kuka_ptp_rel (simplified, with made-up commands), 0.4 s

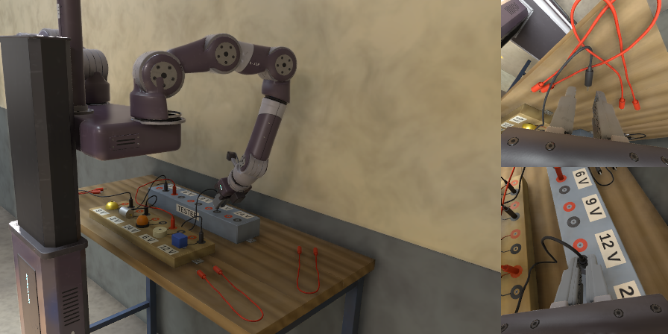R joints 21 70 14 114 -85 -44 154, 324 -123 915, 9 70 -70, 99 -13 0, 11. L joints 98 68 14 98 -150 -28 1, 75 455 887, 28 -36 -89, 78 63 0, 26. Torso joints 883. Base. Camera -512 -1049 1348, 70 67 -25, 70 -71 5

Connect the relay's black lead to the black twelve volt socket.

R: PTP_REL {A1 -0.03, A2 3.25, A3 0.00, A4 -3.10, A5 0.16, A6 -0.01, A7 -0.18}
R: GRIP(0.2)
L: PTP_REL {A1 -0.07, A2 -0.03, A3 0.00, A4 0.03, A5 0.03, A6 0.01, A7 0.05}
